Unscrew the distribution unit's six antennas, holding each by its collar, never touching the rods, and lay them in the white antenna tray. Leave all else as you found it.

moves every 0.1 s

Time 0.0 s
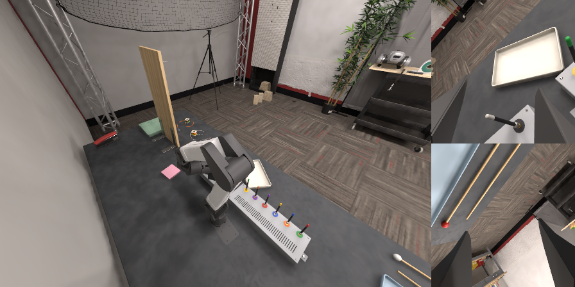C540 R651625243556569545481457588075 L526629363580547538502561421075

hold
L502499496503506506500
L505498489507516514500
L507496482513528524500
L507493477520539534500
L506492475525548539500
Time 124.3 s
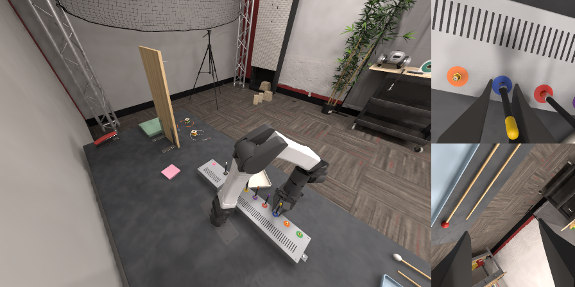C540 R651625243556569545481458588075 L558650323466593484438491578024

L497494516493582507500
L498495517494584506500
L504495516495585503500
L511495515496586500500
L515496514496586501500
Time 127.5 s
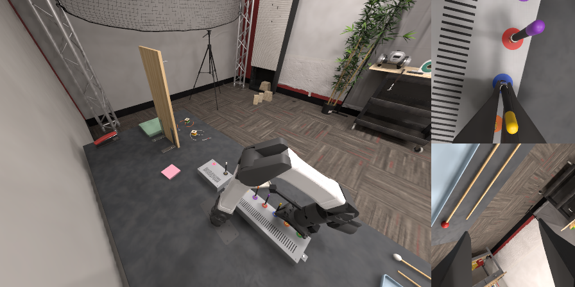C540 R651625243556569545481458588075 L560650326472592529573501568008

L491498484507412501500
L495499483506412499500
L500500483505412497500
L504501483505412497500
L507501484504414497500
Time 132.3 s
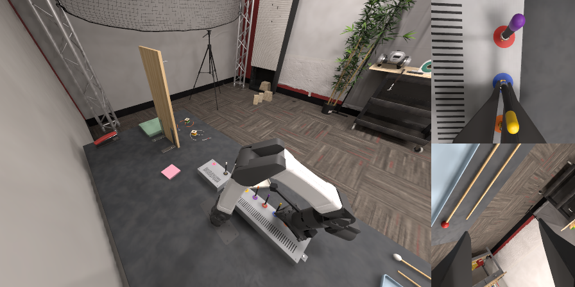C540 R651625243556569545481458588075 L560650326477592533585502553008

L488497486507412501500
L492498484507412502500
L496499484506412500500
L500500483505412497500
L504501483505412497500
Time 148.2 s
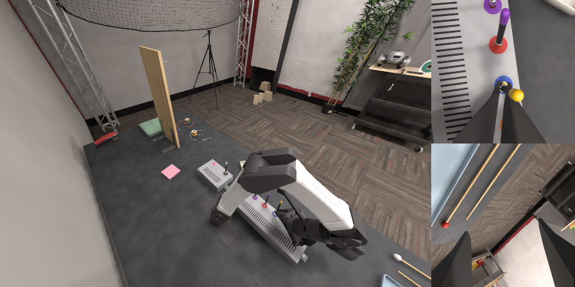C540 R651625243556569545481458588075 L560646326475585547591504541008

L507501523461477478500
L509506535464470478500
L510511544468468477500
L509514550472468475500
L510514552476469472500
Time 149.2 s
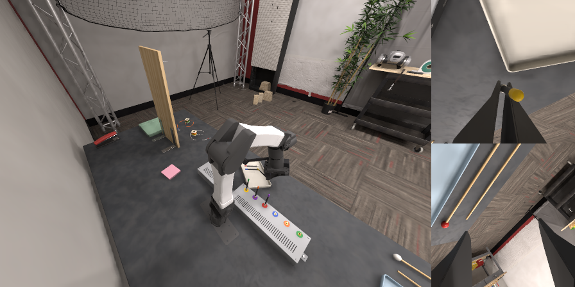C540 R651625243556569545481458588075 L561650363522597489531504595008

L513519556489474468500
L510522551492478471500
L508525538495485478500
L506526525497490486500
L504523511498495492500
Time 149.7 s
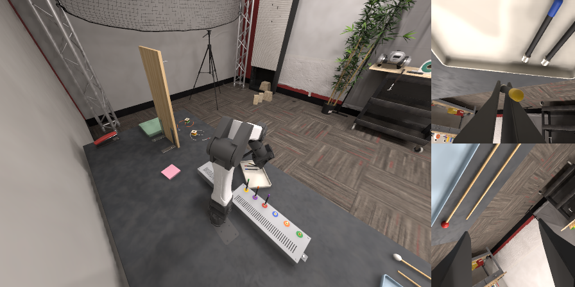C540 R651625243556569545481458588075 L560656381549587492504507600008

L502518501497498497500
L501513497
hold
hold
hold
L505515496498500498500
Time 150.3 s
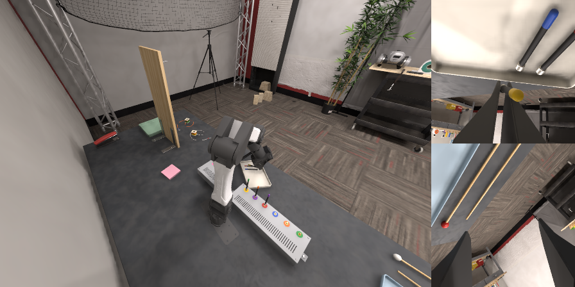C540 R651625243556569545481458588075 L561659382551586493502507600008

L508523496499501498500
L508526496
L505525495
L504518495498500499500
L503511495498500499510
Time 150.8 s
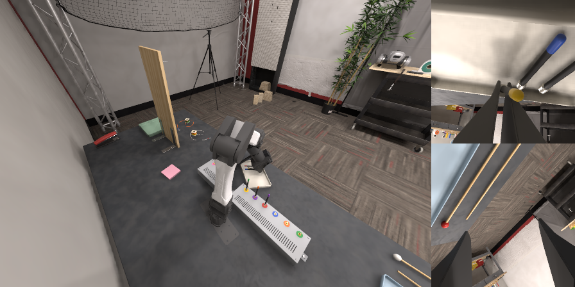C540 R651625243556569545481458588075 L561665381551585492503508600008

L503508496498500499509
hold
hold
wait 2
L503492498499500499500
L502478499500500499500
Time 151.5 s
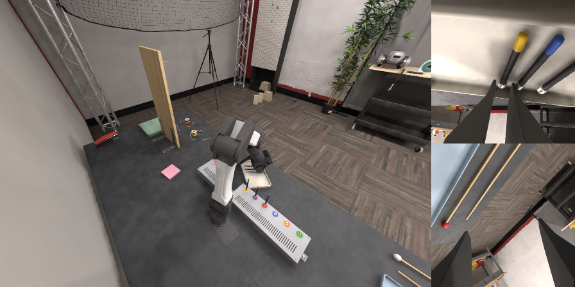C540 R651625243556569545481458588075 L562665382552585492503507600017

L494468491500504504500
L486459480500510510510
L479449467503521517500
L472447453506531523500
L471449445509538526500
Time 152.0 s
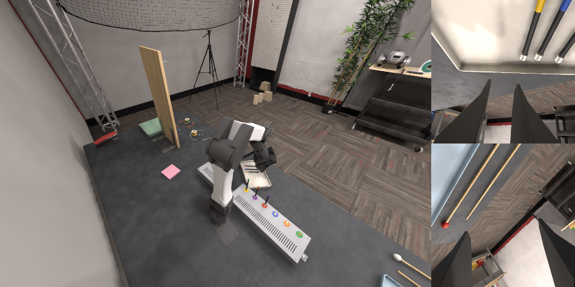C540 R651625243556569545481458588075 L560655376544589488515506599027

L470451443512541526500
L471453445515542523500
L473453450517543520500
L474452452518543517500
L474453454518543515500
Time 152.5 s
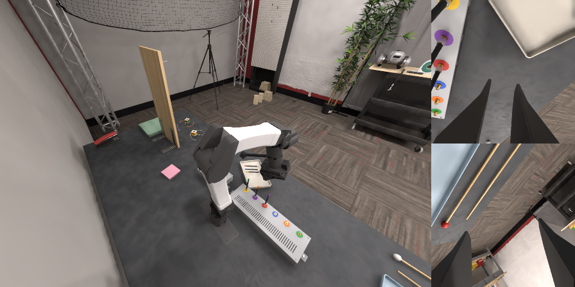C540 R651625243556569545481458588075 L555638353515598489564499577027

L473458455519545514500
L471466456519547514500
L477476459522551511500
L486487463524554507500
L501503469525558505500
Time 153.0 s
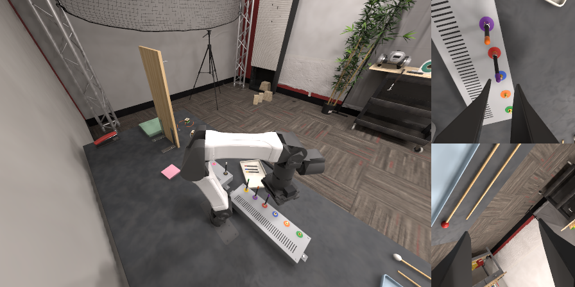C540 R651625243556569545481458588075 L551629334506600505597493524027

L511521475527560506500
L515534486528559506500
L519540496528557503500
L516541507523547500500
L510539515518536498500
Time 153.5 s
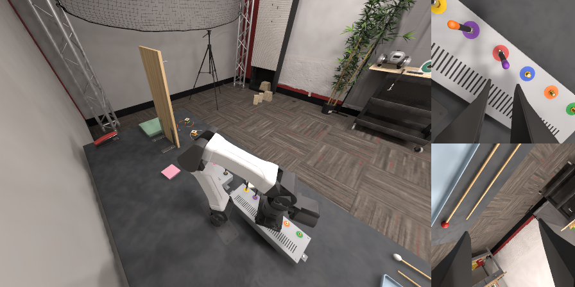C540 R651625243556569545481458588075 L551643329507596527592505460027

L508532518512524497500
L508527518508515498500
L508524514503508500500
L507522509499504501500
L505517506498502501500
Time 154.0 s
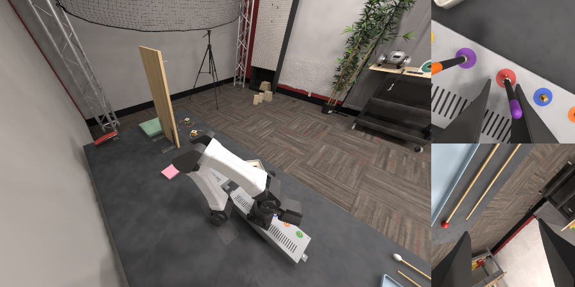C540 R651625243556569545481458588075 L551652335509594532585509449027

L502513503
L501510500498501501500
hold
L499506499
hold
L499506499499501502473
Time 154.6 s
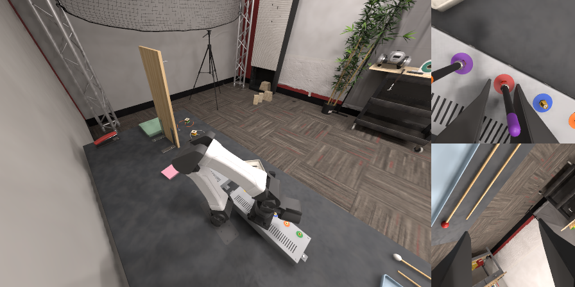C540 R651625243556569545481458588075 L551653335510594532585509448027

hold
hold
hold
L498504500500497501500
L497498502503482497500
L496492504506463494500
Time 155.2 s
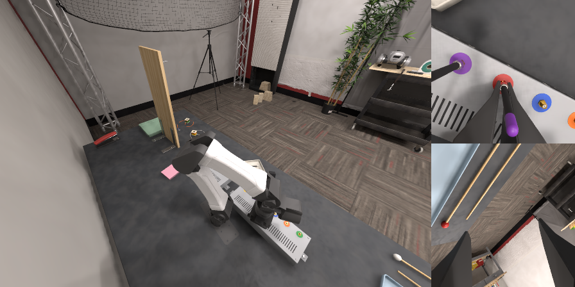C540 R651625243556569545481458588075 L552653335510594532586508449008

L490492503506441495500
L485494501505424496500
L483494498506417496500
L482494495506414497500
L483494492506414498500
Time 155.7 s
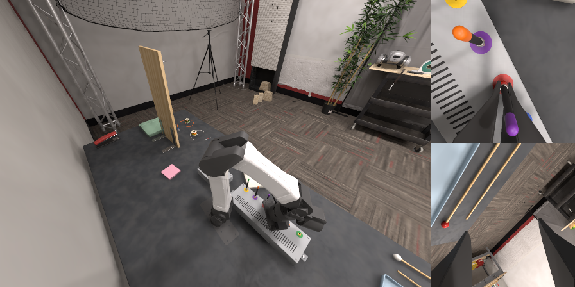C540 R651625243556569545481458588075 L552651335489592537599505516008

L483494490506414499500
L485495488507414500500
L488495486507414500500
L490496485507413502500
L493497484506413502500
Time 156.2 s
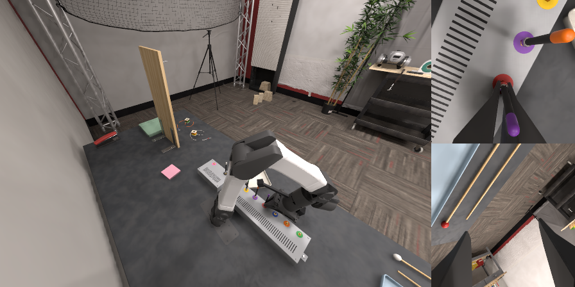C540 R651625243556569545481458588075 L551650334465592519546499589008

L497498483506413501500
L500499484505414499500
L504501484505414498500
L507501485505415497500
L508502487504426497500
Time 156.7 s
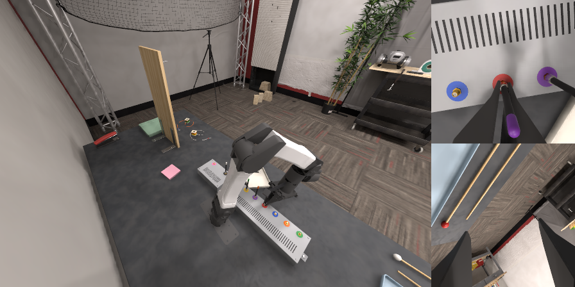C540 R651625243556569545481458588075 L551651332463592488454493589008

L507501490504442496500
L505501493502463497500
L503500496500481498516
L502499497
L502499497499497498500
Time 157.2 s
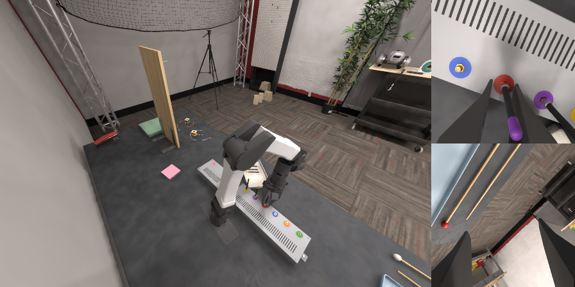C540 R651625243556569545481458588075 L551652331472593477420491559024

hold
L500499498499501499500
L496496501498518502500
L491492505496538505500
L491490510495559506500
L495491513494574506500
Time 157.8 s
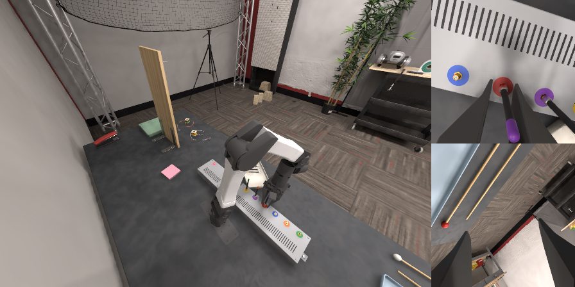C540 R651625243556569545481458588075 L550651331469593479429491569024

L499493516494581503500
L502495517495583501500
L506496517496584500500
L510496517496585501500
L512498516497585501500
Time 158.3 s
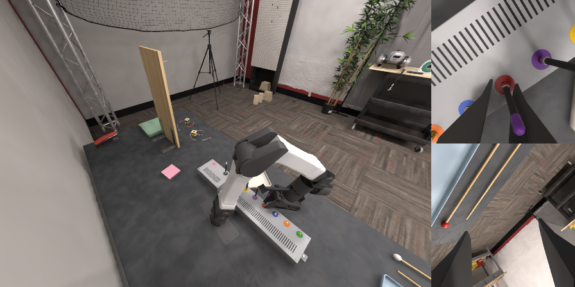C540 R651625243556569545481458588075 L551650333461592510517497598024

L513499514497585502500
L514499512497586503500
L516500510498586503500
L517501507498586504500
L517502504499587504500
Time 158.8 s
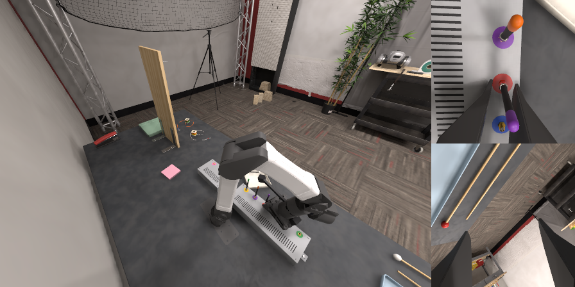C540 R651625243556569545481458588075 L552651335480592534590503544024

L516504501498587505500
L514506498497586506500
L510507497496574506500
L506507496495558504500
L502506498497536503500
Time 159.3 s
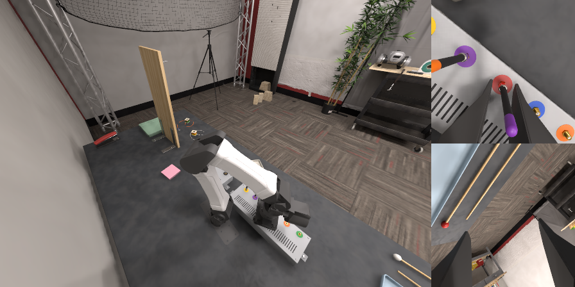C540 R651625243556569545481458588075 L552653335507594533592507460024

L499505499498518502500
L498505500499506502500
hold
hold
L498505500499500501476
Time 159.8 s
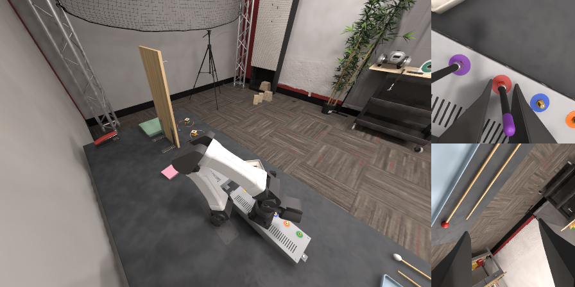C540 R651625243556569545481458588075 L552653335511594532585508448024

hold
hold
hold
L499503500499497500500
L498498502502482497500
L496492504506463494500
